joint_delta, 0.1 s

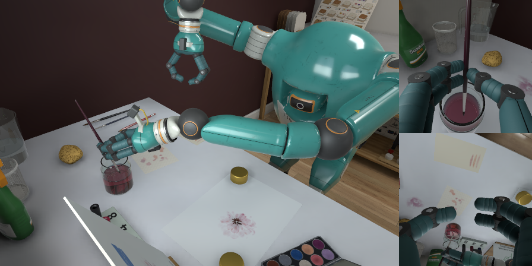R joints 126 85 -63 116 109 -98 -51, 464 -222 211, 12 5 -99, -42 91 0, 22, tips 0 -20 130, 12 19 130, -12 19 131. L joints 110 23 -61 56 -120 26 -77, 757 -186 132, 62 -70 -36, -75 -66 -1, 1, tips 0 10 145, 12 -9 146, -12 -9 146. Torso joints 314. Base. Camera 966 380 536, -57 -62 -54, -74 67 1

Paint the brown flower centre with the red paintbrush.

R500499500500500500501501t500500500i500500500m500500500 L492522502525501503501499t500486494i500512495m500511495 B500500500
